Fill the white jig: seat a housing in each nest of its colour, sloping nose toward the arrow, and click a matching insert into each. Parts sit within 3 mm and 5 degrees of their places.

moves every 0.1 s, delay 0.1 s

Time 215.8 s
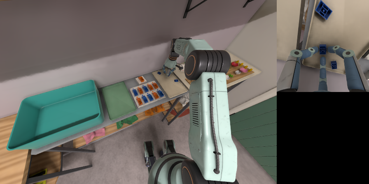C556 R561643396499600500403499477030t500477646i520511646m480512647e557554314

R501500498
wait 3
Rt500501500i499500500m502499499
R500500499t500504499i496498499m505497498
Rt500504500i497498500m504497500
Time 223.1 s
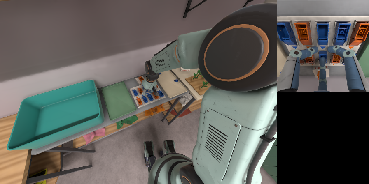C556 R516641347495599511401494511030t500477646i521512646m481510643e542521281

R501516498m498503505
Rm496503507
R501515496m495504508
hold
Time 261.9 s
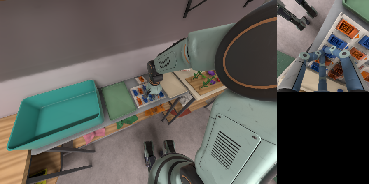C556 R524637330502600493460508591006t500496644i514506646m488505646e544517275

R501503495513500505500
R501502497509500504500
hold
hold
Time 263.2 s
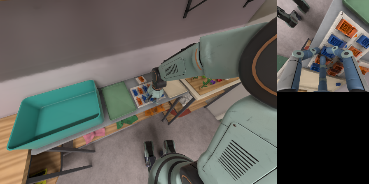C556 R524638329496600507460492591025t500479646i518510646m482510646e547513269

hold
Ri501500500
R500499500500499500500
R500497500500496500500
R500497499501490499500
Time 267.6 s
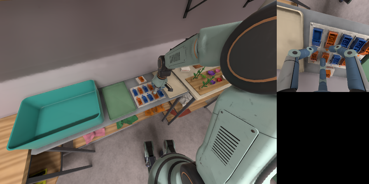C556 R533635351496599510401498487038t500473646i524514646m476513647e548518278

R519501548502486497500
R519501548502485497500
R519501548501485497500
R519502547501486497500
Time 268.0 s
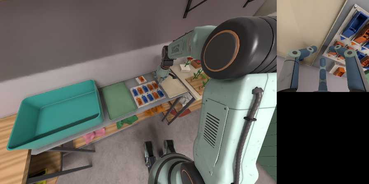C556 R541635372498599512406502465038t500473646i524514646m476513646e549527292

R518502545502486497500
R515503539502488497500
R512503530502491497500
R507504519501494498500
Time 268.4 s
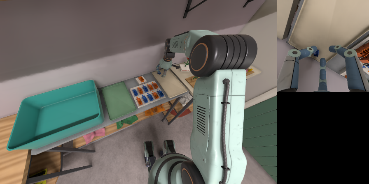C556 R548636391499599512416506447038t500473646i524514646m476513646e551540304

R504504511
R502503505501499500500
hold
hold
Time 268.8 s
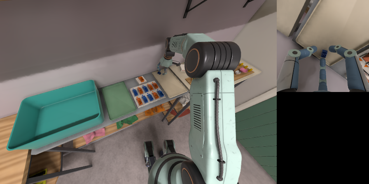C556 R550638397500599513419508442038t500473646i524514646m476513646e552545308

hold
hold
R500505499
R500510499
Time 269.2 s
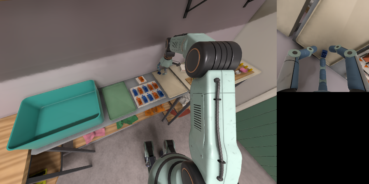C556 R550638397500599514419508442038t500473646i524514646m476513646e552545308

R500510500
R500508500
hold
hold
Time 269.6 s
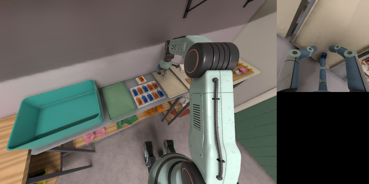C556 R550642397500599514419508442038t500473646i524514646m476513646e552546309

R500501500
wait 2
Rm500501501
R500501498
R501501495
R502501491
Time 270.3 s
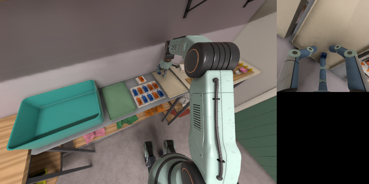C556 R550642397500599514419508442038t500473646i524514646m477513646e552546308

R502501486
R502501483
R503501482
R502501484m500502501
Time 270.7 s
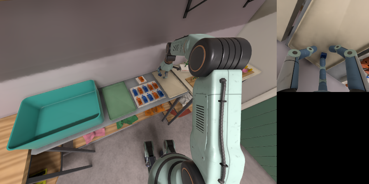C556 R551642391500599514419508442038t500473646i524514646m476513647e552541305

R501501488
R501500494
R501498498
R500496500
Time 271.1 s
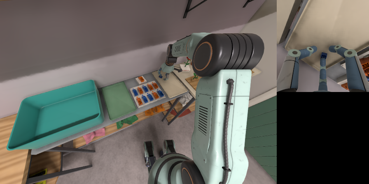C556 R552641386500599514419508442039t500473646i524514646m476514647e553537302

R499493500
R497492501498503500500m500499499
R493492504496507501500
R490494507494511501500t500502499i498499499m504497498
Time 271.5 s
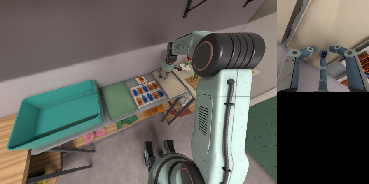C556 R551638387500599511416506446038t500473646i524514646m477514647e552538302

R487497508492514502500t500504499i494497498m507495498
R488501507492513502500t500501500i498499500m502499500
R492503505495509501500t500503499i496497499m503498499
R496503503498504500500t500500501i500500501m500500501
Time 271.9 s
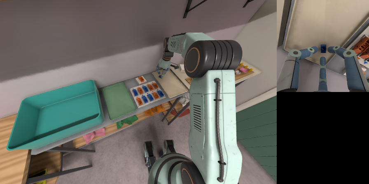C556 R546638389499600501408500461031t500476646i520512646m481511646e550545308

Rt500503499i496498499m504498499
Rt500500501i499500500m501500500
Ri501501501m497501501
Rm496502501
Ri502501501
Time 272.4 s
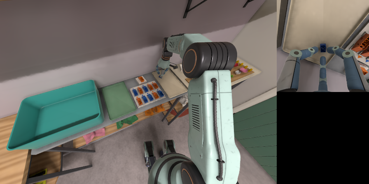C556 R546638389500600500408500462029t500477646i519511646m481511646e550545308

hold
hold
R499504500499498501500
R499508499499497501500
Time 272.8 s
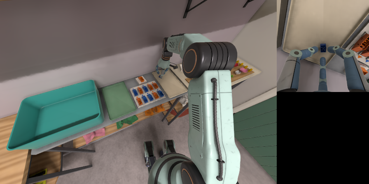C556 R545639389499600500408499461031t500476647i520512646m479512646e550546309

R500510500
R500509500500499500500i499499500m501500500
R500507500t500504499i495497498m505497498
R500505500t500501500i500499500m501500500
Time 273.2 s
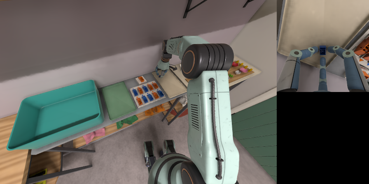C556 R545642389499600499409498459031t500476647i520512646m479512646e550547309

Rt500503499i496498499m504498499
Rt500499501i501501501m499500501
Rt500504501i497499501m503498501
Ri497498501
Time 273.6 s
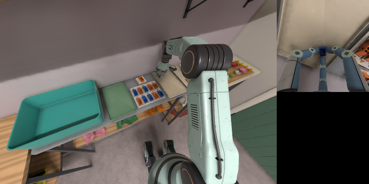C556 R545643389499600499409499459026t500479647i518510646m482510646e550548310

Rt500505500m504498500
Rt500502499i498499499m502499499
Rt500505497i495497497m505497497
hold
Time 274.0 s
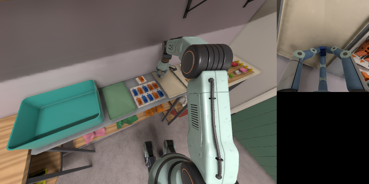C556 R545643389499600499409499459021t500482647i516510647m484509647e550548310

Rt500505498i494496497m505497498
Rt500504499i496497498m503498499
hold
hold
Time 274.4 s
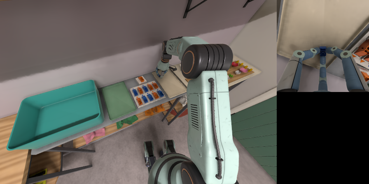C556 R545643389499600499409499459020t500483647i515509646m485509646e550548310

hold
R500495500
R500488498
R499483492500503500500
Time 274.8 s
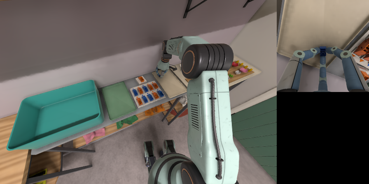C556 R545642389499600499409499459020t500483647i515509646m484509646e550547309

R498481483501506501500
R497483469501509503500
R496488456501513504500
R495493449501516504500
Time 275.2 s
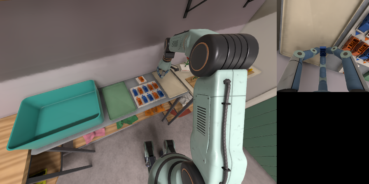C556 R544634376495600502404496472020t500483647i515509646m484509646e551533298

R495497447501516504500i495496498m505498498
R495499445500517505500
R495500448500516505500t500505498i494495497m505497498
R495502455499514505500
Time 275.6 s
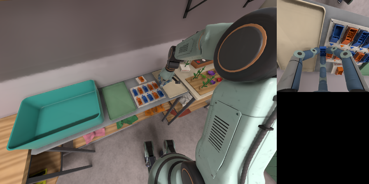C556 R543633356490599505401490494019t500483647i515509647m485509646e552522285

R496503465499511504500
R498504476499507502500
R499505487499503501500
hold
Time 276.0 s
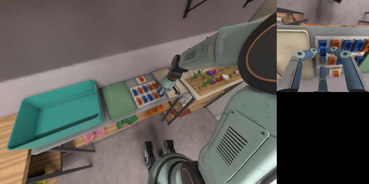C556 R541635343486599506401486508019t500483647i515509646m485509646e552516274

hold
R500500500
hold
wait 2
R500503500501501501500
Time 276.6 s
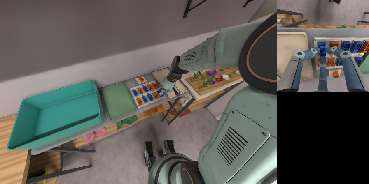C556 R541635342486599506401485508019t500483647i515509646m485509646e552516274

R501506500
R501506500501501501500
R500504501
R501502500
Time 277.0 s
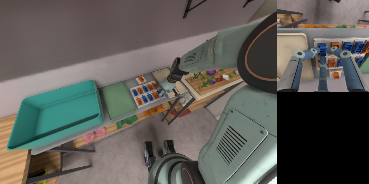C556 R541637342484599507402484509019t500483647i515509646m485509646e552516275

R503501499499500499500
R501501500497500495500
R498502502494501491500
R496502502493501490500
